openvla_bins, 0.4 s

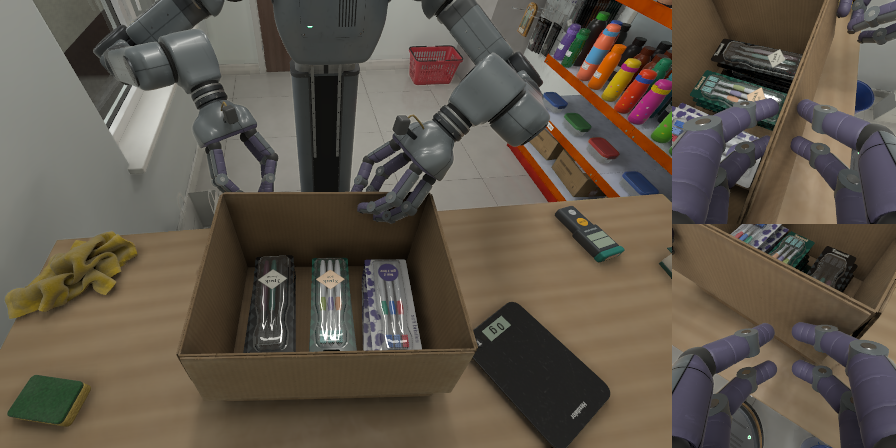R -158 -61 655, 38 89 24, -80 45 -40, 17, tips 22 -18 176, 22 18 176, -22 18 176, -22 -18 176. L 62 -38 614, -66 66 37, -35 -70 63, 17, tips 22 22 176, 22 -15 176, -22 -18 176, -22 17 177. Camera 657, 2 -64 -77

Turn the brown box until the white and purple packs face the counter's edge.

114 141 117 128 125 122 28 128 128 128 128 128 128 128 128 128 128 128 128 115 123 131 132 119 116 16 128 128 128 128 132 128 128 128 128 128 130 128
